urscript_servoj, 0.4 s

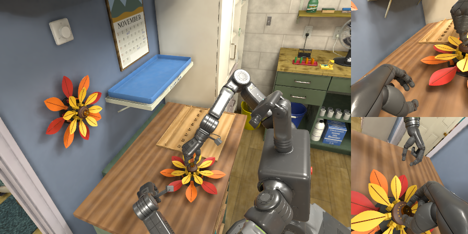R joints 139 23 -114 116 91 -40 45, 447 40 99, 0 0 -100, 62 78 0, 9, tips 15 31 124, 15 64 125, 7 45 63, -10 43 56, -22 42 51. L joints 66 63 -39 100 102 -65 -6, 533 249 63, -8 -37 -93, -78 60 -17, 26, tips 15 -26 124, 24 -68 126, 6 -67 125, -10 -40 66, -21 -39 60. Torso joints 146. Base. Camera 145 751 920, 38 -73 -57, -90 -42 -6
servoj([2.4333, 0.3969, -1.9874, 2.0174, 1.5881, -0.6972, 0.7893]) # right
rq_move(232) # right
set_thumb([0.015, 0.031, 0.124]) # right
set_index([0.015, 0.064, 0.125]) # right
set_middle([0.007, 0.045, 0.063]) # right
set_ring([-0.010, 0.043, 0.056]) # right
set_little([-0.022, 0.042, 0.051]) # right
servoj([1.1545, 1.0963, -0.6833, 1.7430, 1.7865, -1.1421, -0.1098]) # left
rq_move(185) # left
set_thumb([0.015, -0.026, 0.124]) # left
set_index([0.024, -0.068, 0.126]) # left
set_middle([0.006, -0.067, 0.125]) # left
set_ring([-0.010, -0.040, 0.066]) # left
set_little([-0.021, -0.039, 0.060]) # left
set_torso([0.146])
set_base([0.000, 0.000, 0.0000])

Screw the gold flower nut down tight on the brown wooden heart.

servoj([2.5009, 0.1938, -1.9564, 2.0331, 1.4283, -1.1149, 1.7304]) # right
rq_move(255) # right
set_thumb([0.017, 0.038, 0.122]) # right
set_index([0.017, 0.055, 0.123]) # right
set_middle([0.007, 0.045, 0.064]) # right
set_ring([-0.010, 0.042, 0.057]) # right
set_little([-0.021, 0.042, 0.052]) # right
servoj([1.1526, 1.0958, -0.6840, 1.7417, 1.7860, -1.1408, -0.1115]) # left
set_middle([0.006, -0.068, 0.125]) # left
set_ring([-0.010, -0.040, 0.067]) # left
